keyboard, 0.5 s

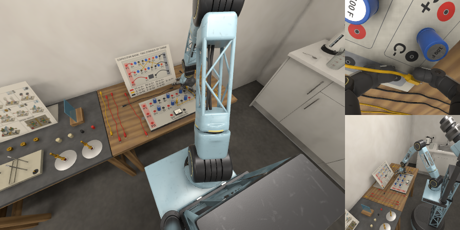R 122 759 765, 6 98 20, -81 -7 59, 24, tips 0 -21 156, 30 125 157, 0 26 160, -30 125 157. Base. Camera 789, 0 83 56, 100 0 0

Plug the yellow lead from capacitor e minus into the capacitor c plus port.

> d2 r42 w3 z3 thumb 0 3 -2
